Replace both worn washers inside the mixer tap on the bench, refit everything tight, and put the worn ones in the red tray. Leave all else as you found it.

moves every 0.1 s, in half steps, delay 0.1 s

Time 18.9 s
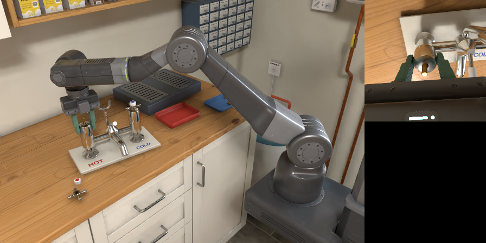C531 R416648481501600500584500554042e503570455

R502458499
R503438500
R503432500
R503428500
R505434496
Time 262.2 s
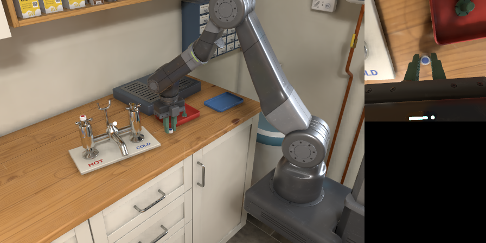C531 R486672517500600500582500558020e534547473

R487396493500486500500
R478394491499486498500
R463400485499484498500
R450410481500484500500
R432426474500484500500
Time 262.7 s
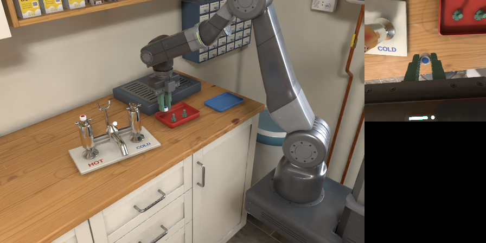C531 R480645515500600500573500569020e543540466

R417442468500484500500
R412462467498486501500
R417478468498486501500
R442498477500484500500
R466510486500486500500
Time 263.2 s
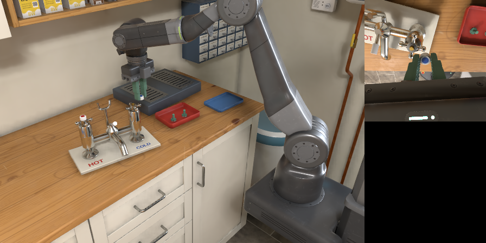C531 R459632507500600500562500578020e535543463

R488510494500492503500
hold
hold
hold
R503502500500514500500
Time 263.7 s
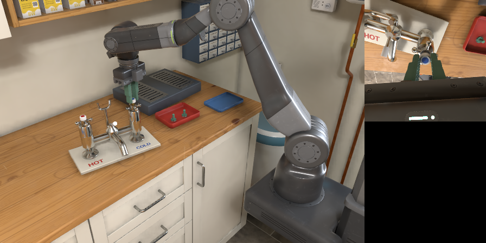C531 R454634505500600500557500582020e531545463

R502506499500530500500
R502508499500536500500
R503508500500534500500
R503506500500534500500
R503506500500534500500
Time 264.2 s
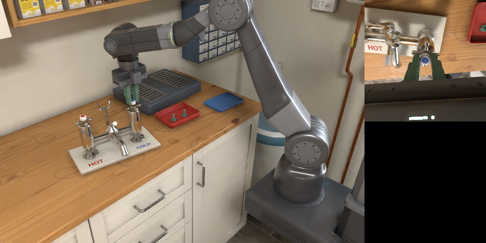C531 R454635505500600500575500567020e531546463

R503504500500522500500
hold
hold
R503502500
R503506500
R503508500
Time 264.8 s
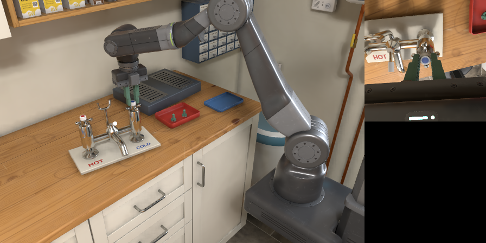C531 R454636506500600500584500554020e530546463

R503512500
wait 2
R503506500
R503500500
R503496500
R503492500
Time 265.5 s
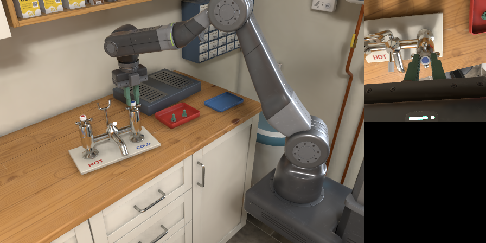C531 R454636505500600500584500554020e530546463

hold
hold
R503492500500500500519
hold
hold
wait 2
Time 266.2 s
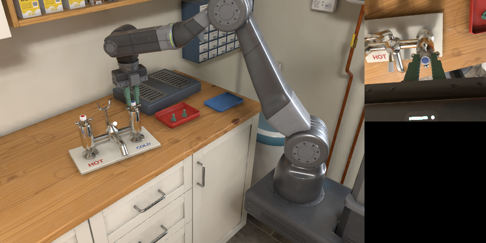C531 R454636506500600500584500554030e530546463

hold
R502492499
R502476499
R504456499
R506436498
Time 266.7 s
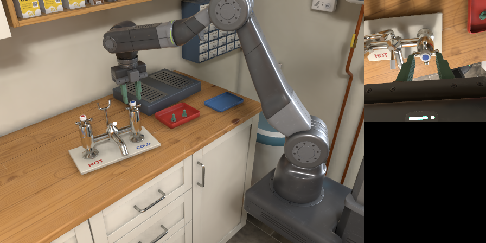C531 R454632506500600500584500554039e531546463

R510422490500500500540
R516414478500500500540
R523416467500500500540
R528424461500500500540
R528442464500500500540
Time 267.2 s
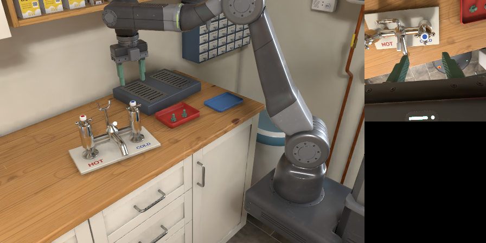C531 R457611500500600500584500554073e538541459

R521460471500500500531
R515478483
R508490494
hold
hold
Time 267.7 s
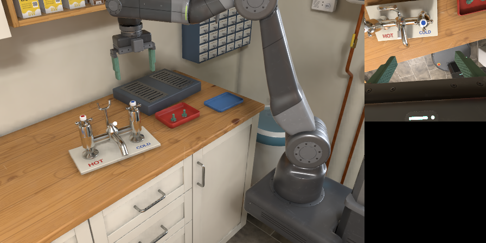C531 R461604495500600500584500554110e544537456

hold
hold
hold
hold
hold
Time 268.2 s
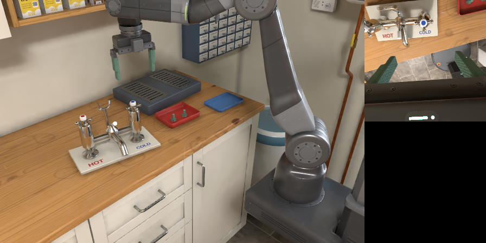C531 R461604495500600500584500554110e544537456

hold
hold
hold
hold
hold
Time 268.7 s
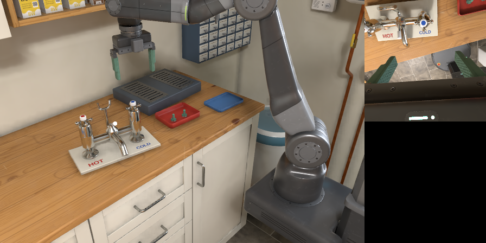C531 R461604495500600500584500554110e544537456

done
